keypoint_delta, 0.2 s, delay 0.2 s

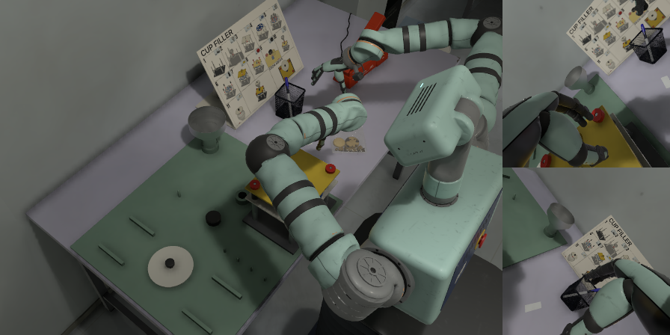R 222 994 1115, 1 100 0, -88 1 47, 81, tips 13 -10 103, 18 89 104, 3 90 105. L 149 1005 900, 1 100 -1, 84 -2 -54, 39, tips 13 -13 105, 21 -65 105, 5 -65 105. Base. Camera 1993, -1 78 63, 100 1 0

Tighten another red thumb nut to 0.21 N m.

R500500500t500500500i500500500 L474503520510501518487500487t500500500i500500500m500500500 B500500500
